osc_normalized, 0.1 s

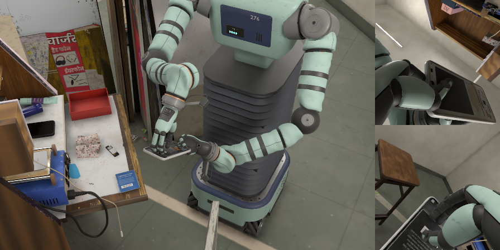R 655 1 204, 18 1 -98, 98 -3 18, 20, tips 13 25 104, 18 56 105, 3 58 106. L 584 8 154, 80 -1 59, 24 92 -31, 0, tips 36 -49 94, 17 -35 102, 4 -25 95. Camera 1336 476 1034, -64 -38 -67, -50 87 -1

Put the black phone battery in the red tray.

[-0.006, 0.001, 0.013, 0.000, 0.000, 0.000, 0.87, 0.000, 0.000, 0.000, 0.000, 0.000, 0.000, 0.001, -0.001, -0.006, 0.000, 0.000, 0.000, 0.000, 0.000, 0.000, 1.00, 0.000, 0.000, 0.000, 0.000, 0.000, 0.000, 0.000, 0.000, 0.000]
